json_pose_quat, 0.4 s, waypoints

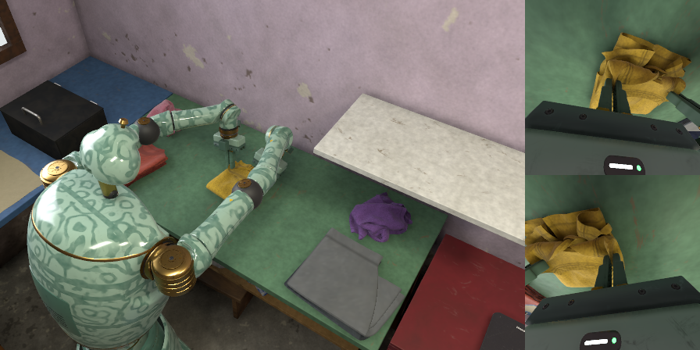R 647 -85 44, -25 14 -96, 7 -98 -17, 4. L 642 64 46, -21 -20 -96, 16 -97 17, 4. Base. Camera -245 -833 1296, 53 45 -72, 64 -77 0
{"right": {"position": [0.647, -0.085, 0.044], "rotation": [0.078, -0.988, -0.047, 0.123], "gripper": 0.004}, "left": {"position": [0.642, 0.064, 0.046], "rotation": [0.094, 0.987, 0.070, -0.114], "gripper": 0.004}, "base": [0.000, 0.000, 0.000]}

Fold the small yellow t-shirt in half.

{"right": {"position": [0.642, -0.085, 0.051], "rotation": [0.077, -0.988, -0.047, 0.123], "gripper": 0.006}, "left": {"position": [0.637, 0.063, 0.053], "rotation": [0.093, 0.987, 0.071, -0.114], "gripper": 0.006}}
